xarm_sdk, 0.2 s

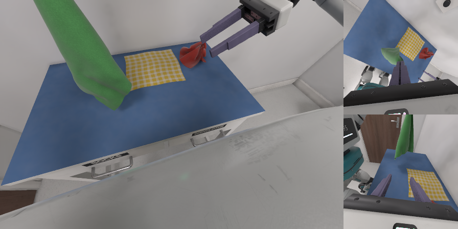R 438 -242 957, 9 86 -49, 100 -10 1, 66. L 462 90 1161, 23 -25 -94, 60 -72 34, 2. Base. Head -19 58. Camera 135 -22 1140, 50 -17 -85, -32 -95 0
right.set_servo_cartesian([438.4, -242.3, 957.0, 178.4, -60.4, 85.8])
right.set_gripper_position(436)
left.set_servo_cartesian([462.1, 90.2, 1161.2, 160.3, -0.8, 40.1])
left.set_gripper_position(13)
base.move(0.0, 0.0, 0.0)
head.move(-18.7, 58.1)

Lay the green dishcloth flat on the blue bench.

right.set_servo_cartesian([438.6, -224.7, 952.7, 177.4, -62.3, 84.1])
right.set_gripper_position(416)
left.set_servo_cartesian([466.1, 96.1, 1159.2, 160.1, -4.0, 33.6])
left.set_gripper_position(26)
